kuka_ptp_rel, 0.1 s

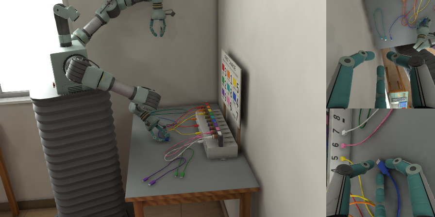R joints 60 15 -114 96 86 -142 26, 458 -180 18, 46 -62 -64, -38 52 -77, 27, tips 0 -23 146, 20 8 146, -18 8 145. L joints 129 10 -132 43 -84 122 -110, 599 178 528, 0 0 -100, 0 -100 0, 30, tips 0 23 147, 20 -11 147, -20 -11 147. Torso joints 444. Camera -118 -1737 902, 32 86 -39, 93 -37 -7

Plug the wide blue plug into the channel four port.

R: GRIP(21.6)
R: SET_index({index_x -0.6, index_y -0.8, index_z -1.0})
R: SET_middle({middle_x 1.9, middle_y -0.7, middle_z -0.2})
L: PTP_REL {A1 -0.03, A2 -0.03, A3 -0.02, A4 -0.08, A5 -0.01, A6 0.04, A7 -0.06}
L: GRIP(30.5)
